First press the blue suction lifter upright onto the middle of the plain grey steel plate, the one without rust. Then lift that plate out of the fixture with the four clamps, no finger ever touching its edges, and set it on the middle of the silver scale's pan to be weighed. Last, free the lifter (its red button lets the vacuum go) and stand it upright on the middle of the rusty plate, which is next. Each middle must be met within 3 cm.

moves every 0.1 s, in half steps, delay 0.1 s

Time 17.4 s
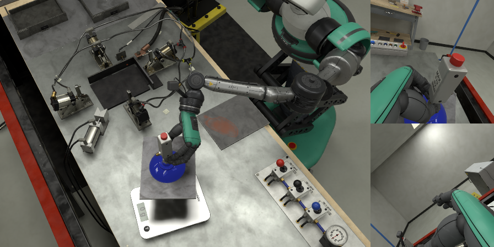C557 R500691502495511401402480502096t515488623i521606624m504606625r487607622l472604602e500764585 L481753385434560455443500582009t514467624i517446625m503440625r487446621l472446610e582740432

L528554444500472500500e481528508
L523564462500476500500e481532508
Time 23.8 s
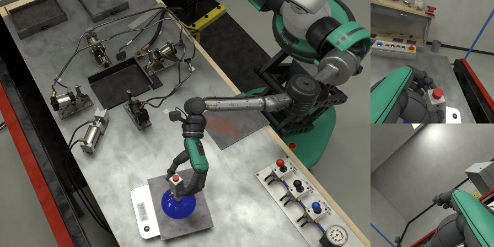C557 R500691503495511401402480502096t515488623i521606624m504606625r487607622l472604602e500764585 L487760369442564450434500576042t515482625i521426626m504424625r487424621l472423609e579745433

Lt500496500i500507500m500505500r500505500l500506500
Lt500500499i500507500m500505500r500505500l500506500
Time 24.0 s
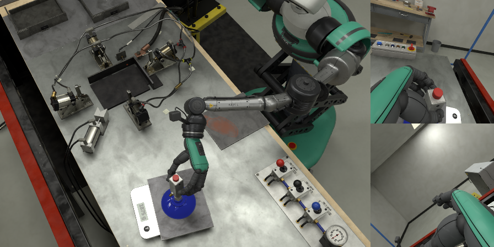C557 R500691503495511401402480502096t515488623i521606624m504606625r487607622l472604602e500764585 L487760369442564450434500576038t515480625i521429626m504427625r487427621l472426609e579745433

Li500507499m500505500r500505500l500505500
L500498500t500501500i500507500m500505500r500505500l500505500
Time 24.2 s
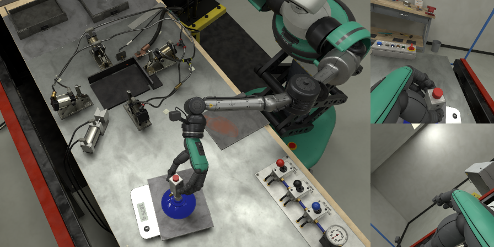C557 R500691503495511401402480502096t515488623i521606624m504606625r487607622l472604602e500764585 L487760369442564450434500576033t515480624i521435626m504431625r487430621l472431609e579745433

Li500506500m500505500r500505500l500505500
Li499500500m500505500r500505500l500505500
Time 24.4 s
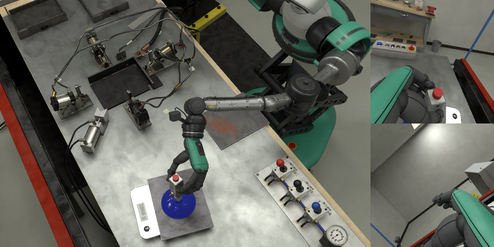C557 R500691503495511401402480502096t515488623i521606624m504606625r487607622l472604602e500764585 L487760369442564450434500575030t515481624i521438626m504434625r487434621l472434609e579745433

Li500499499m500505500r500505500l501505500
Lm500505500r500505500l501505500
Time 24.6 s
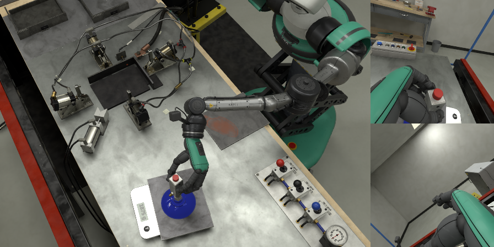C557 R500691503495511401402480502096t515488623i521606624m504606625r487607622l472604602e500764585 L487760369442564450434500575029t515482625i521438626m504436625r487436621l472436609e579744433

Lt500496500i500502500m499500500r501500500
Lt501486498i500507499m500502499r500502499l500502500
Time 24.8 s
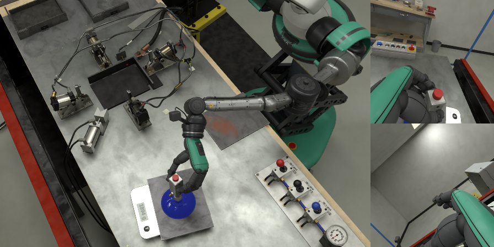C557 R500691503495511401402480502096t515488623i521606624m504606625r487607622l472604602e500764585 L487760369442564450434500575029t515482625i521437625m504438626r487438622l473440609e579744433

Lt502474493i499513496m500505497r500503499
L500498500t503466489i499517493m501509496r500505498
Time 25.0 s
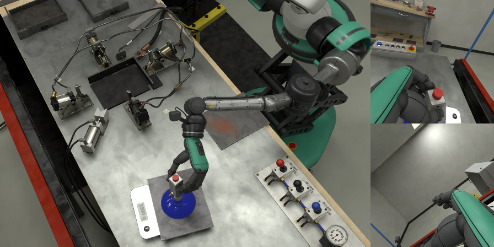C557 R500691503495511401402480502096t515488623i521606624m504606625r487607622l472604602e500764585 L487760369442564450434500576026t515479625i521439626m504438626r488438622l473441609e579744433

L501482502t503468489
L504464505500502500500t503467489i499519493m500511496l500502500
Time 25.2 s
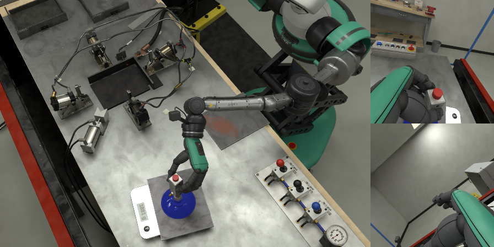C557 R500691503495511401402480502096t515488623i521606624m504606625r487607622l472604602e500764585 L486760369442564450435500576024t515478624i521439625m504438625r487438622l473441609e579744433

L515448524500512500500e539472475
L532446546500524500500e577472445
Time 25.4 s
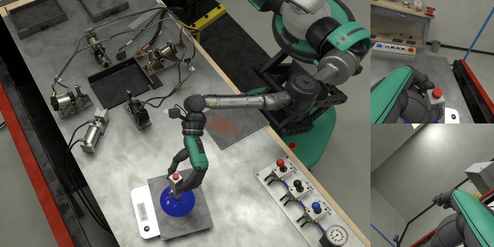C557 R500691502495511401402480502096t515488623i521606624m504606625r487607622l472604602e500764585 L486757370442564450435500576024t515477624i520439625m504438625r487438621l473442609e579743433

L549464563500534500500e602484429
L554482572498538501500e609498433
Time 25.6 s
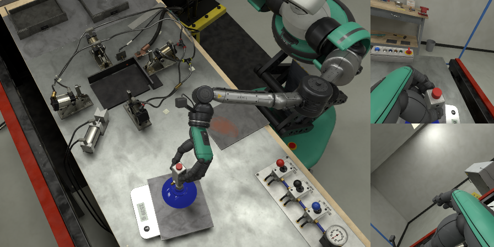C557 R500691503496511401402480502096t515488623i521606624m504606625r487607622l472604602e500764585 L490751376437564456443500582024t515478624i520439626m503439625r487439621l473443609e586740428

L555500577500540500500e605508444
L551500578500542500500e597512457
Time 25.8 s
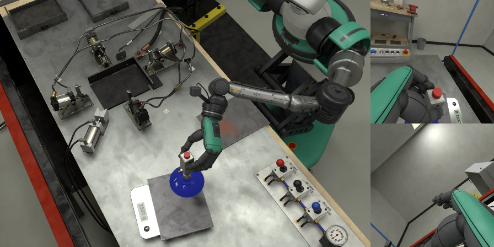C557 R500690503496511401402479502096t515488623i521606624m504606625r487607622l472604602e500764585 L494750382433564463452501588024t515478624i520439626m503439625r487439621l473443609e597740421

L551498578500542500500e588512467
L552500576500542500500e586514474
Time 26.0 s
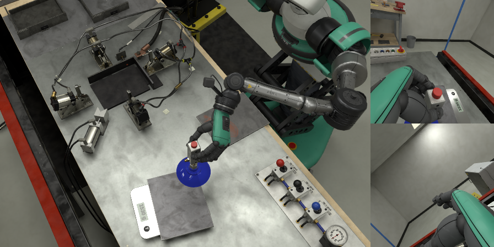C557 R500691502496511401402480502096t515488623i521606624m504606625r487607622l472604602e500764585 L500751392427564476469501595024t515478624i520439626m503439625r487439621l473443609e607741417

L552498576501542502500
L551500575503542500500
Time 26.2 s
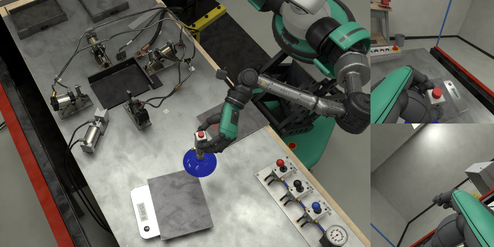C557 R500691503496511401402480502096t515488623i521606624m504606625r487607622l472604602e500764585 L505751400424564486483501598024t515478624i520439626m503439625r487439621l473443609e616742414

L549500576502542499500
L549502576500542500500t501468489r500503499
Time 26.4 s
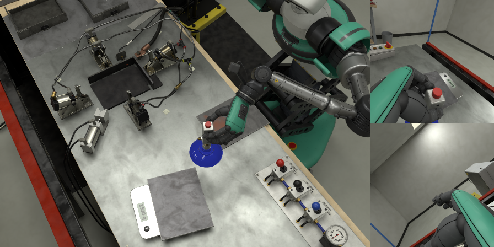C557 R500691503496511401402480502096t515488623i521606624m504606625r487607622l472604602e500764585 L510752408423564498497500600024t515478624i520439626m503439625r487439621l473443609e624744413

L549500576500542500500
L549500576500542500500
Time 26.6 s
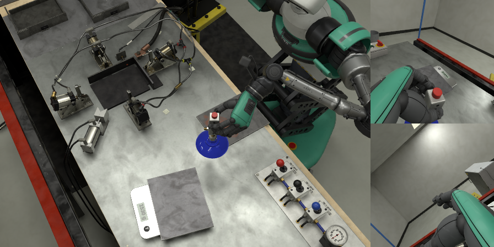C557 R500691503496511401402480502096t515488623i521606624m504606625r487607622l472604602e500764585 L515752417424564509512500599024t515478624i520439626m503439625r487439621l473443609e631746412

L548500578500542500500
L548500578500542500500
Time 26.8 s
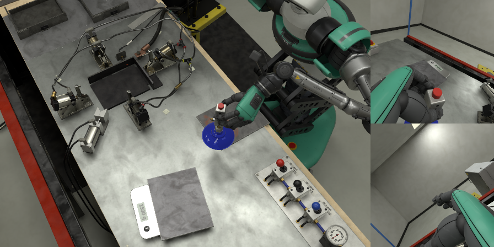C557 R500691503496511401402480502096t515488623i521606624m504606625r487607622l472604602e500764585 L519752425426564520526500597024t515478624i520439626m503439625r487439621l473443609e637748412

L547500576500542500500
L547502573500542500500
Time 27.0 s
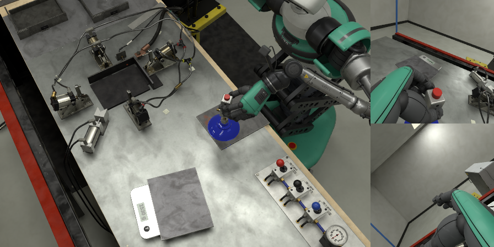C557 R500691503496511401402480502096t515488623i521606624m504606625r487607622l472604602e500764585 L524753433430564530540500592024t515478624i520439626m503439626r487439621l473443609e643750413

L542514567500538500500
L537528558500532500500
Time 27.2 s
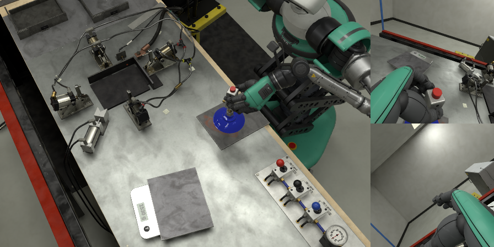C557 R500691503496511401402480502096t515488623i521606624m504606625r487607622l472604602e500764585 L529753441435564540552500585024t515478624i520439626m503439626r487439621l473443609e648752414

L523540539500520500500
L511544519501510502500
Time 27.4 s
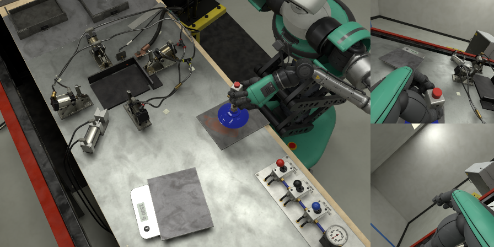C557 R500691503496511401402480502096t515488623i521606624m504606625r487607622l472604602e500764585 L532757447439565546561500580024t515478624i520439626m503439626r487439621l473443609e653753415

L504540505
L503532500500502500500
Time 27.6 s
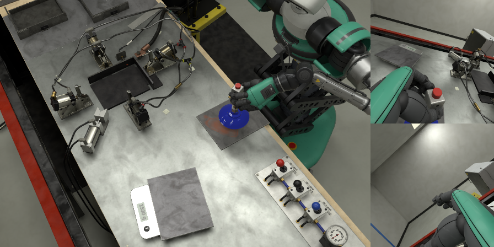C557 R500691503495511401402480502096t515488623i521606624m504606625r487607622l472604602e500764585 L533762448440564548562500578024t515478624i520439626m503439626r487439621l473443609e655755416

L501518502
hold
